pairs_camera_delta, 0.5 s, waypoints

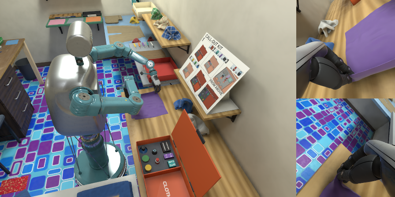R -171 -23 1495, 3 82 58, -26 -55 79, 0, tips 16 46 124, 21 53 126, 4 45 123. L 66 -60 1535, 2 80 60, -55 -49 68, 0, tips 11 -44 123, 21 -48 125, 2 -49 127. Base. Camera 1012, 0 -75 -66

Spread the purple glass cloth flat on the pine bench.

R: position x=+10 y=-8 z=-51 rotation rx=+4.4 ry=-0.6 rz=+0.6 thumb thumb_x=+3 thumb_y=+27 thumb_z=-13 index index_x=-2 index_y=-22 index_z=-10 middle middle_x=+1 middle_y=-5 middle_z=-3 | L: position x=+10 y=-7 z=-51 rotation rx=+4.2 ry=-1.3 rz=-0.2 thumb thumb_x=+8 thumb_y=-25 thumb_z=-13 index index_x=-2 index_y=+19 index_z=-10 middle middle_x=+3 middle_y=+11 middle_z=-8 | base forward=+0 left=+0 turn_left=+0.0
